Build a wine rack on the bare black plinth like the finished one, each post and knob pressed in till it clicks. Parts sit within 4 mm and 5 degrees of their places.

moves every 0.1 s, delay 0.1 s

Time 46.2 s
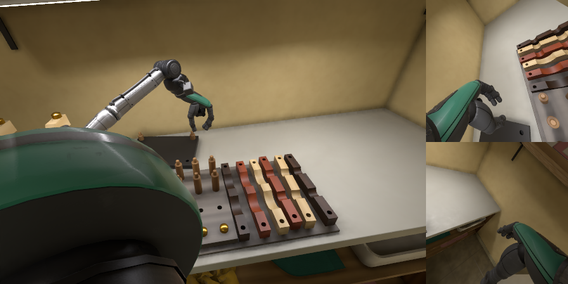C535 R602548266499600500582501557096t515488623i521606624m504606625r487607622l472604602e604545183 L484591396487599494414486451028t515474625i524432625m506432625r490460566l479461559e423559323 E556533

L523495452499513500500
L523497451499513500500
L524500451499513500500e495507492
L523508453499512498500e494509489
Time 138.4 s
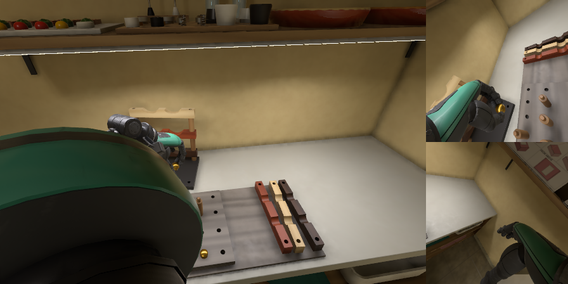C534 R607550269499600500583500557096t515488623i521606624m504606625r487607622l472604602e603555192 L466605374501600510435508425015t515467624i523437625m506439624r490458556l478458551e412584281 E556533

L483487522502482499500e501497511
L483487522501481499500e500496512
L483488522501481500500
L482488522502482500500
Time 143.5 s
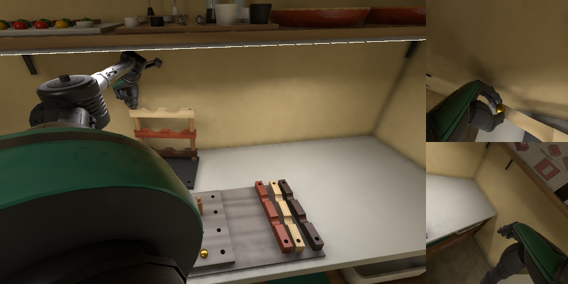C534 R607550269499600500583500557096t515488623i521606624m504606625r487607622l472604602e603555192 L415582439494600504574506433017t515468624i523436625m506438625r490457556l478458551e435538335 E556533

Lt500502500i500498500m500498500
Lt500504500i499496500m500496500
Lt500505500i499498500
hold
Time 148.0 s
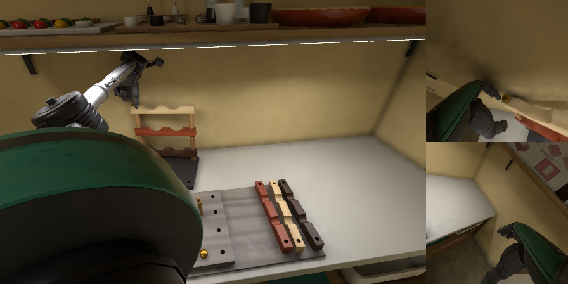C534 R607550269499600500582500557096t515488623i521606624m504606625r487607622l472604602e603555192 L416579438489599510571515431060t515486624i524423625m506399626r490460566l479461560e431548331 E556533

L516496470500512501500m501521500e485537480
L517502467499515501500m500513499e484537474
L515508469499517501500m500506499
L514512473498518501500
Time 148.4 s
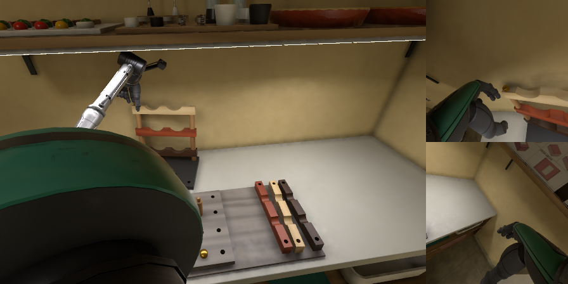C534 R607550269499600500583500557096t515488623i521606624m504606625r487607622l472604602e603555192 L423578428490599513558516420052t515486624i524421625m506418625r490460566l479461560e425563324 E556533

L514513475498518501500m500501500
L515513475498518501500
L515514475499518501500
L515514476499519501500e493516476
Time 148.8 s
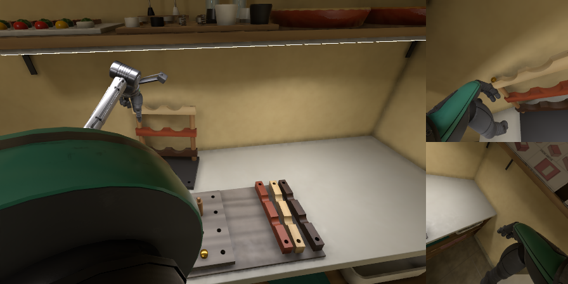C534 R607550269499600500583500557096t515488623i521606624m504606625r487607622l472604602e603555192 L431584416492599513531515406051t515486624i524421625m506420625r490460566l479461560e421577310 E556533

L515514476498519500500e493513477
L514514476498518500500
L514514476498518501500
L515513477498518501500
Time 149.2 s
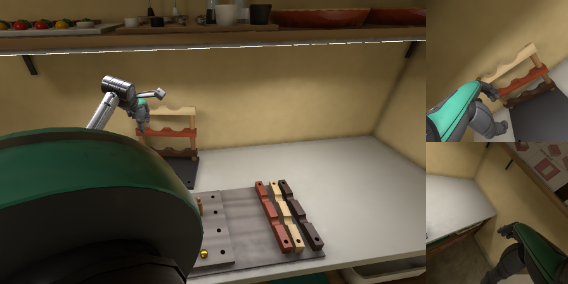C534 R607550269499600500583500557096t515488623i521606624m504606625r487607622l472604602e603555192 L437590407494599514507514401051t515486624i524421625m506420625r490460566l479461560e419582303 E556533

L515514477498518500500
L515514476499518500500
L515514476499518501500
L515514476498518501500
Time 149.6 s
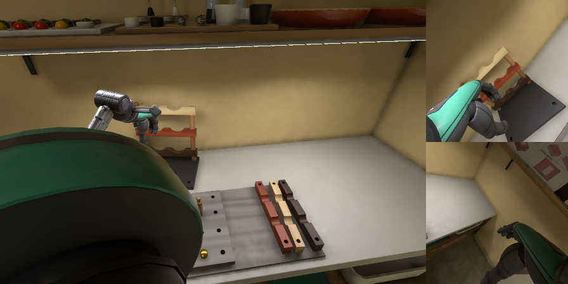C534 R607550269499600500583500556096t515488623i521606624m504606625r487607622l472604602e603555192 L444596395497599513476512404051t515486624i524421625m506420625r490460566l479461560e418587291 E556533

L515514477498518500500
L515514477498518500500
L515514477498518501500e495500485
L515514477498518501500
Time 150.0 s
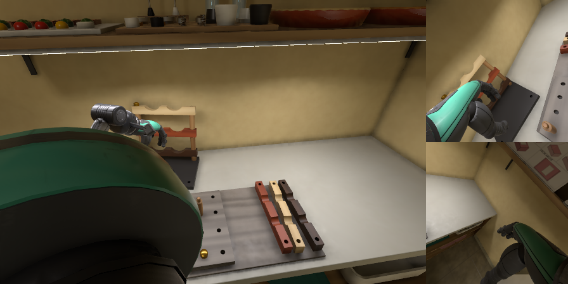C534 R607550269499600500583500557096t515488623i521606624m504606625r487607622l472604602e603555192 L450602386499599512454510412051t515486624i524421625m506420625r490460566l479461560e417589285 E556533

L515514476498518501500
L515513477498518501500
L515514477498518500500
L516514477498519500500
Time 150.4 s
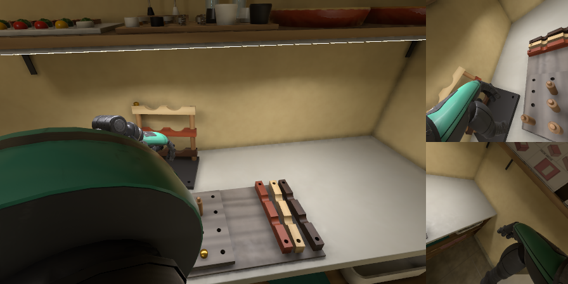C534 R607550269499600500583500556096t515488623i521606624m504606625r487607622l472604602e603555192 L457608375500599510431507428051t515486624i524421625m506420625r490460566l479461560e416588279 E556533

L516514476498519501500
L515513477499518501500
L515514477498518500500
L515514477498518500500
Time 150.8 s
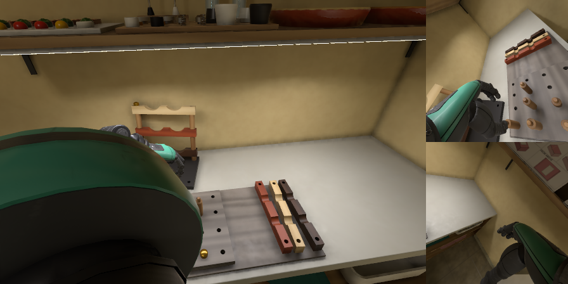C534 R607550269499600500583500557096t515488623i521606624m504606625r487607622l472604602e603555192 L464614365502600508414506450051t515486624i524421625m506420625r490460566l479461560e415589275 E556533

L515514477498518501500
L515514477498518501500
L516513477499518501500
L515513477499518501500
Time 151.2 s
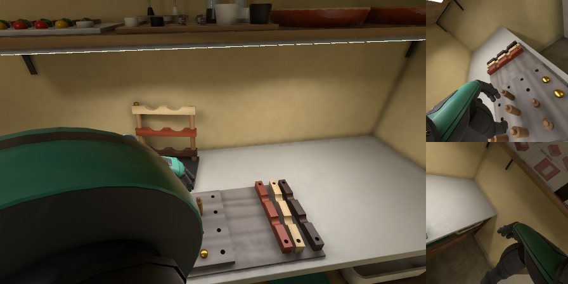C534 R607550269499600500583500557096t515488623i521606624m504606625r487607622l472604602e603555192 L471620355503600505403504475051t515486624i524421625m506420625r490460566l479461560e415588274 E556533

L515514476498518500500
L516514477498518500500
L516513477498518501500
L516514476498518501500
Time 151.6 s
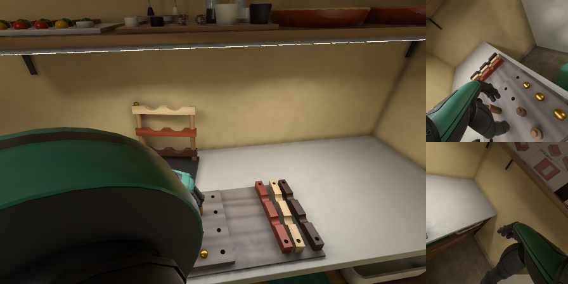C534 R607550269499600500583500557096t515488623i521606624m504606625r487607622l472604602e603555192 L478626344503600503400503503051t515486624i524421625m506420625r490460566l479461560e414588274 E556533

L518516473499518501500
L519518471499516500500
L520519469499513500500
L518518473499509500500
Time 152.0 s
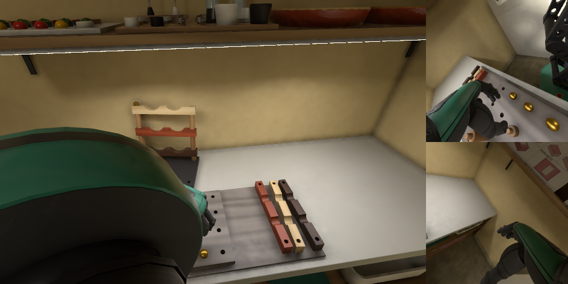C534 R607550269499600500583500556096t515488623i521606624m504606625r487607622l472604602e603555192 L486633332502600501404502529051t515486624i524421625m506420625r490460566l479461560e414587275 E556533

L512515482499505500500
L506510491
L502504497
L500501500500500500500
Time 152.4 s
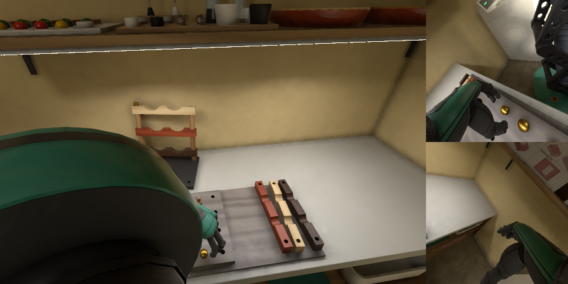C534 R607550269499600500583500556096t515488623i521606624m504606625r487607622l472604602e603555192 L491640324501600499407502538051t515486624i524421625m506420625r490460566l479461560e415588274 E556533

hold
hold
L499492504500498500500t500495500i500505500m500505500
L498485510500495499500
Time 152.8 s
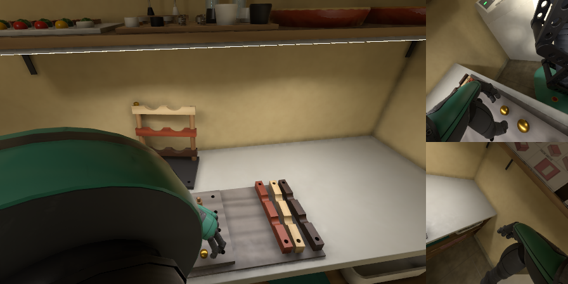C534 R607550269499600500583500557096t515488623i521606624m504606625r487607622l472604602e603555192 L491640324501600499407502537050t515486624i524421625m506421625r490460566l479461560e415588274 E556533

L497482520501490499500i500505500m500505500
L495481529501486499500t500496500i500504500m500504500
L493480535501483499500t501500500i500501500m500501500
L493480536501482499500t501487498i500507499m500506499r500500499l500500499
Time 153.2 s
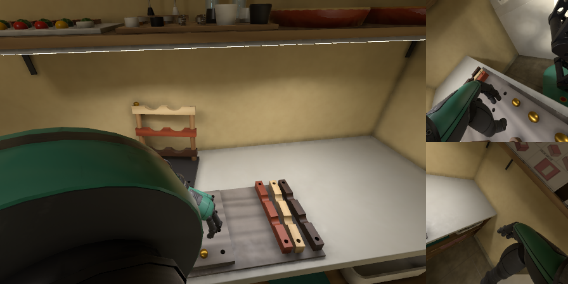C534 R607550269499600500583500557096t515488623i521606624m504606625r487607622l472604602e603555192 L490632334503600501402503521038t515480624i524427625m506427625r490460566l479461560e416589275 E556533

L494480536501482499500t500499500i500501500m500501500r500500501l501500500
L494480536501482499500t500492499i500505499m500504499r500500499
L493479537501482499500t499504501i500497501m500498501r500500501l500500501
L493479537501483499500
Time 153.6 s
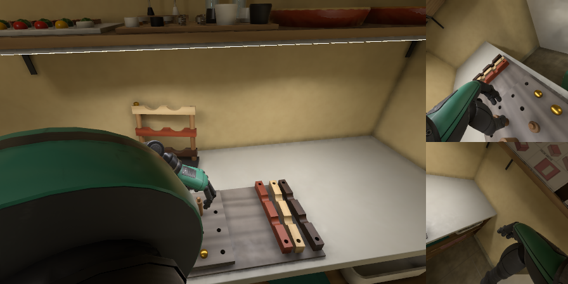C534 R607550269499600500583500557096t515488623i521606624m504606625r487607622l472604602e603555192 L487623350504600502400504494029t515474624i524431625m506430624r490460566l479461559e417590280 E556533

L493480536501483499500t500504501
L494480536501482499500i500499500
L494479536502482499500
L494479536502482499500
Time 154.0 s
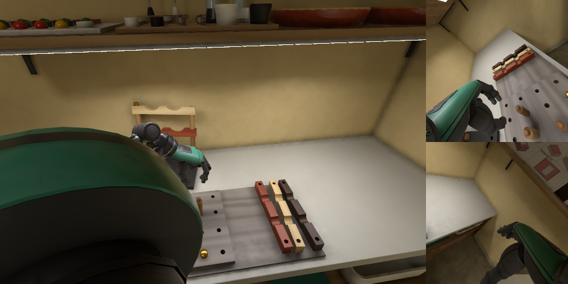C534 R607550269499600500583500557096t515488623i521606624m504606625r487607622l472604602e603555192 L484614366505600504406506468035t515478625i524428626m506428626r490460566l478461560e419590288 E556533

L493479537501482498500
L494479536501482498500
L494480536502482499500
L494479536502482499500
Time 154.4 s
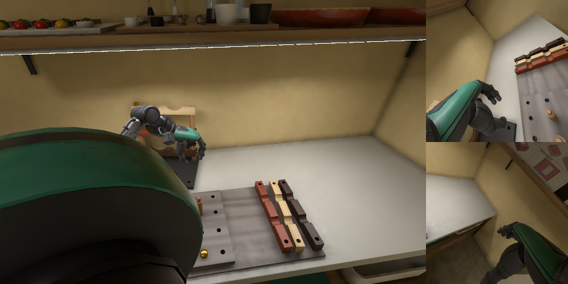C534 R607550269499600500583500557096t515488623i521606624m504606625r487607622l472604602e603555192 L481605383506600507418508443035t515478625i524428626m506428626r490460566l478461560e422588297 E556533

L494479536501482499500
L494479536501482499500
L494480536501482499500
L494480537502483499500
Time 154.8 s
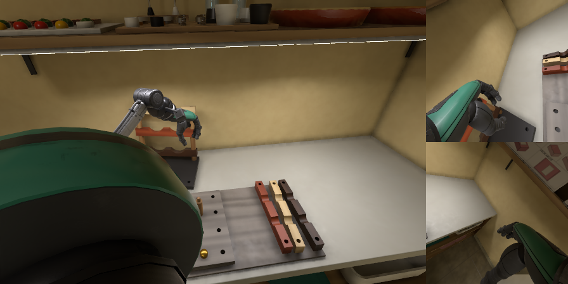C534 R607550269499600500583500557096t515488623i521606624m504606625r487607622l472604602e603555192 L478596399505599509437510423035t515478625i524428626m506428626r490460566l478461560e424584307 E556533

L494479537502483499500
L495479536501482499500
L495480536501482499500
L495480536501482499500
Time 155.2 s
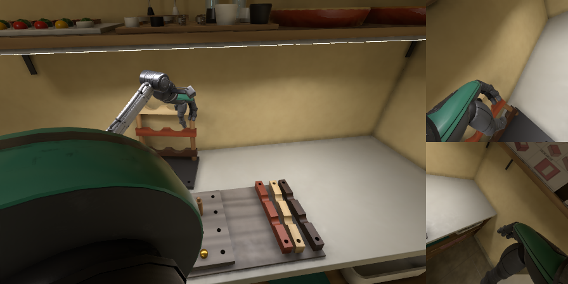C534 R607550269499600500583500556096t515488623i521606624m504606625r487607622l472604602e603555192 L475587415504599511460512409035t515478625i524428626m506428626r490460566l478461560e427576318 E556533

L495481536501482499500e507469522
L496484537501483499500e507464521
L496489539501487499500
L497495538501490500500e508449519
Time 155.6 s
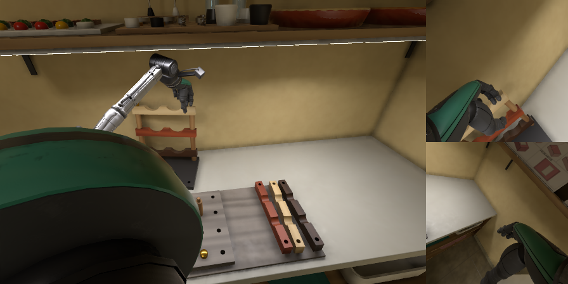C534 R607550269500600500582500557096t515488623i521606624m504606625r487607622l472604602e603555192 L472580432502599512484513402035t515478625i524428626m506428626r490460566l478461560e431563328 E556533

L497500529501493500500e505448513
L497504518501496500500
L498504509
hold
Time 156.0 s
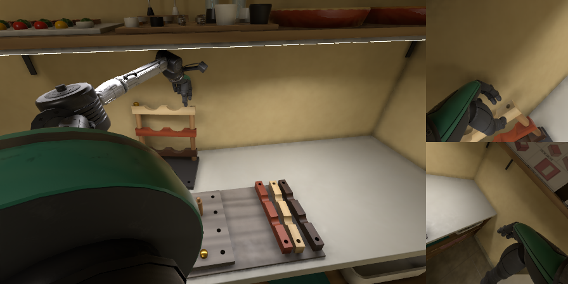C534 R607550269499600500583500556096t515488623i521606624m504606625r487607622l472604602e603555192 L470579443501599514494514401035t515478625i524428626m506428626r490460566l478461560e434542334 E556533

hold
hold
L501506501i500501500
L501512502
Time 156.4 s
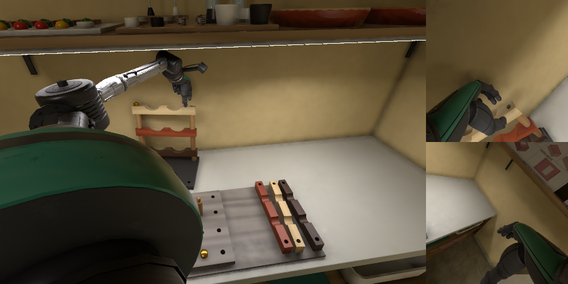C534 R607550269499600500583500557096t515488623i521606624m504606625r487607622l472604602e603555192 L470580443501599514494514401035t515478625i524428626m506428626r490460566l478461560e434539334 E556533

L500513502
L500512501
L500512500
L500510499
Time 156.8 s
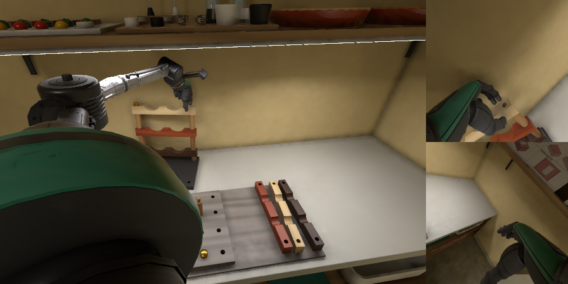C534 R607550269499600500583500557096t515488623i521606624m504606625r487607622l472604602e603555192 L470585444501599514494514401035t515478625i524429626m506428626r490460566l478461560e435538335 E556533

L499505497
L499501496
L500499495
L499499493
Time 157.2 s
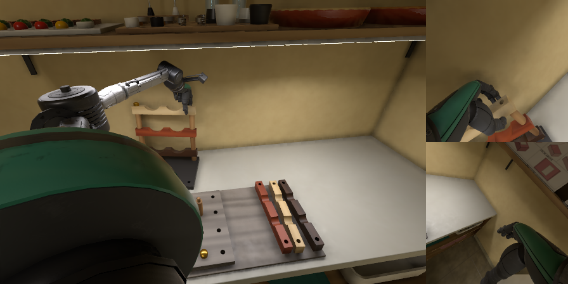C534 R607550269499600500583500557096t515488623i521606624m504606625r487607622l472604602e603555192 L470587443501599514494514401035t515478625i524429626m506428626r490460566l478461560e434542334 E556533

L499499492
L498500493
L498500493
L499499493
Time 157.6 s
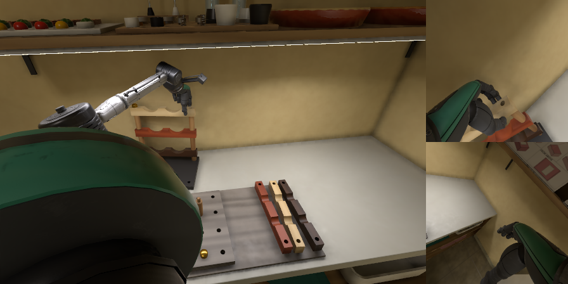C534 R607550269499600500583500557096t515488623i521606624m504606625r487607622l472604602e603555192 L470588440501599514493514401035t515478625i524429626m506428626r490460566l478461560e432551332 E556533

L499499494
L500500495500499500500
L500500495
L499500495
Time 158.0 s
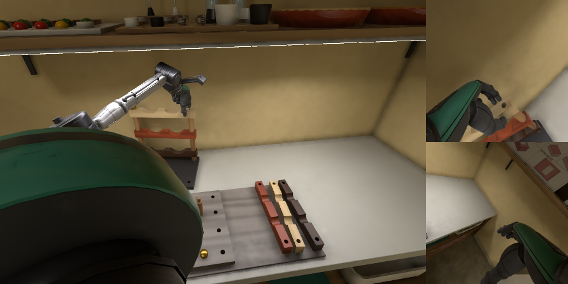C534 R607550269499600500583500557096t515488623i521606624m504606625r487607622l472604602e603555192 L470587437501599514494514401035t515478625i524429626m506428626r490460566l478461560e431555331 E556533

hold
hold
hold
L500494500t500502500i500498500m500498500
L501488500t500507500i500492500m500493500
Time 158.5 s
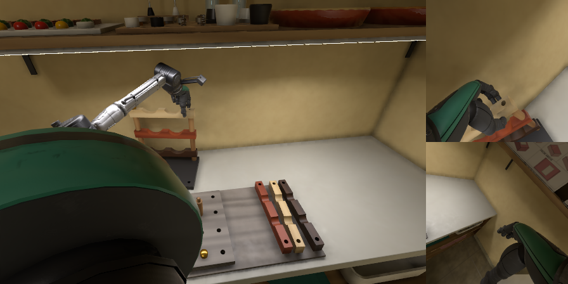C534 R607550269499600500583500557096t515488623i521606624m504606625r487607622l472604602e603555192 L469587436501599514494514401035t515478625i524429626m506428626r490460566l478461560e431556330 E556533

L501484500t500507500m500493500
L500483498500501500500
L502488489500504500500
L503494479500507501500
